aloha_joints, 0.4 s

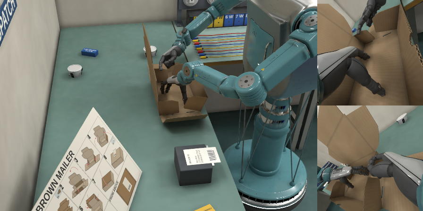R joints 9 56 -31 101 140 -23 -5, 448 -194 840, 2 98 -18, 97 -6 -22, 0, tips 33 78 94, 30 108 122, 6 40 64. L joints 67 16 -86 86 51 -45 13, 483 -56 773, 2 -2 -100, -48 88 -3, 96, tips 15 15 122, 21 -106 124, 4 -113 124. Torso joints 271. Base. Camera 915 1273 1753, -21 -78 -59, -96 27 -1
[1.169, 0.283, -1.497, 1.502, 0.895, -0.792, 0.228, 1.00, 0.015, 0.015, 0.122, 0.021, -0.106, 0.124, 0.004, -0.113, 0.124, 0.156, 0.980, -0.539, 1.763, 2.449, -0.396, -0.085, 0.00, 0.033, 0.078, 0.094, 0.030, 0.108, 0.122, 0.006, 0.040, 0.064, 0.271, 0.000, 0.000, 0.000]

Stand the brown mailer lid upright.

[1.162, 0.271, -1.509, 1.467, 0.913, -0.792, 0.209, 0.97, 0.016, 0.005, 0.125, 0.022, -0.105, 0.125, 0.004, -0.097, 0.127, 0.101, 0.954, -0.512, 1.744, 2.459, -0.436, -0.123, 0.00, 0.033, 0.078, 0.095, 0.026, 0.103, 0.124, 0.006, 0.040, 0.064, 0.270, 0.000, 0.000, 0.000]
